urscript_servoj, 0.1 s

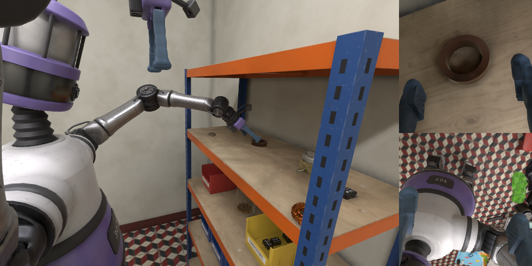R joints 164 13 -110 70 -22 115 -121, 297 -80 317, 0 0 -100, 0 -100 0, 100. L joints 121 26 -124 71 -91 43 -133, 744 208 47, 76 -7 -65, -9 -100 0, 97. Torso joints 272. Camera 244 -479 286, 33 91 -27, 94 -34 1
servoj([2.8606, 0.2330, -1.9266, 1.2201, -0.3821, 2.0102, -2.1076]) # right
rq_move(0) # right
servoj([2.1200, 0.4542, -2.1636, 1.2471, -1.5910, 0.7473, -2.3263]) # left
rq_move(9) # left
set_torso([0.272])

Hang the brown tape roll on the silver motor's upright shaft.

servoj([2.0765, 0.4240, -2.1558, 1.1762, -1.5925, 0.7208, -2.3488]) # left
rq_move(14) # left
